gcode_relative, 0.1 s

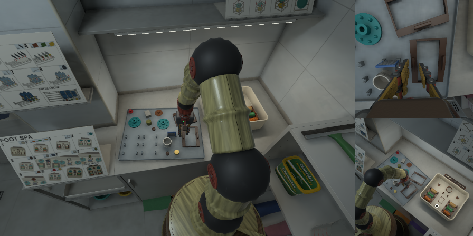R 458 -165 883, 0 1 -100, -52 -85 -1, 26. Base. Camera 39 150 1738, 50 -32 -81, -54 -84 0

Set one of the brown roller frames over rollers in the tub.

G91 G1 X0.2 Y-0.2 Z-5.3 A0.0 B0.1 C0.2 S26.2
